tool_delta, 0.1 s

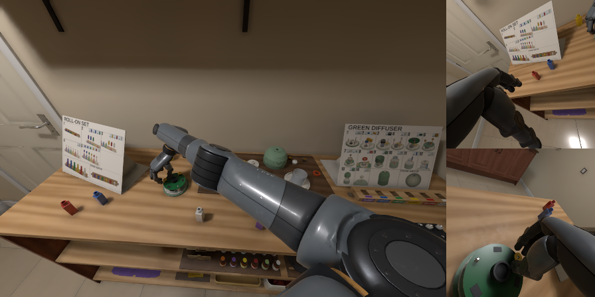R -271 548 470, 0 100 -1, -85 0 -53, 19, tips 17 29 123, 25 65 125, 6 64 124, -13 40 65. L -548 320 72, -1 100 -1, 43 -1 -90, 96, tips 17 13 122, 29 -106 123, 6 -107 125, -18 -107 121. Base. Head -25 38. Camera 611, 0 62 79, 100 0 0

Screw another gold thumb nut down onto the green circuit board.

R501500495500500493501t501499500i500500500m500500500r500500501 L500500500 B500500500 E501500
